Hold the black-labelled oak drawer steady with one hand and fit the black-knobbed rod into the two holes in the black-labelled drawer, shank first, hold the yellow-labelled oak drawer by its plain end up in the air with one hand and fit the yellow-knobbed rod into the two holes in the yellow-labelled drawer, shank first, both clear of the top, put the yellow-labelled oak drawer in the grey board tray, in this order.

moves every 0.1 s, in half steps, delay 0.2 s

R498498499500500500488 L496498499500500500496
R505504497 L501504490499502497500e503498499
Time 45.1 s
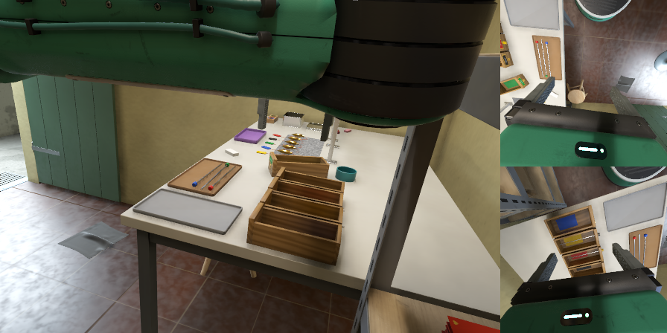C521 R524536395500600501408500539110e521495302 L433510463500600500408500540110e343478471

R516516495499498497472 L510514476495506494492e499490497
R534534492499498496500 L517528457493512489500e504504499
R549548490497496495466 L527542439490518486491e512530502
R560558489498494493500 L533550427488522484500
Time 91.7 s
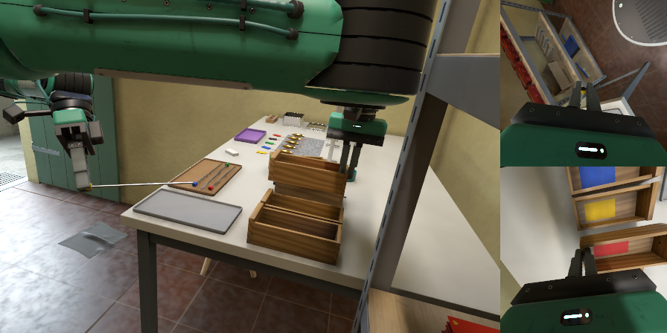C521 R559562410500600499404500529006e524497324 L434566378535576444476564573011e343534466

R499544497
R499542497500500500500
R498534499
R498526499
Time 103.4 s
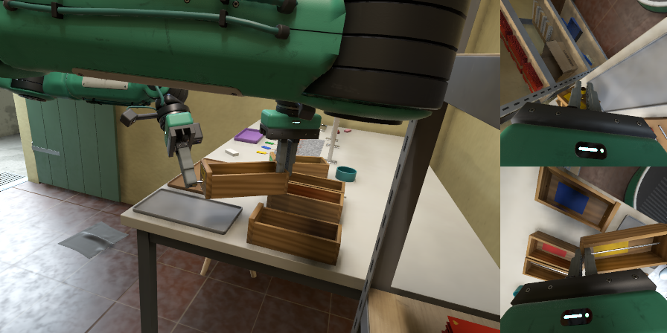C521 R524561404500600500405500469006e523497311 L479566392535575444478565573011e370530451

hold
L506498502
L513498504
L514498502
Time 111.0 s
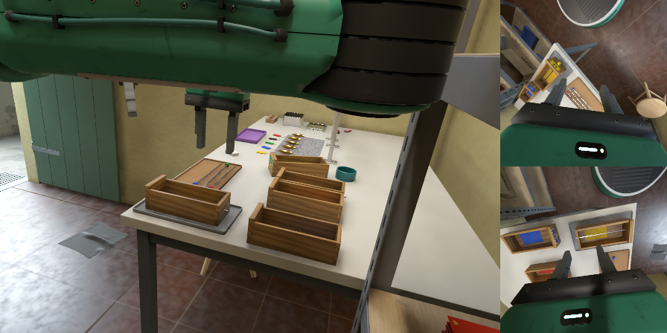C521 R488549398500600500404500529050e523496311 L431546446519593470471535589066e330507477

done
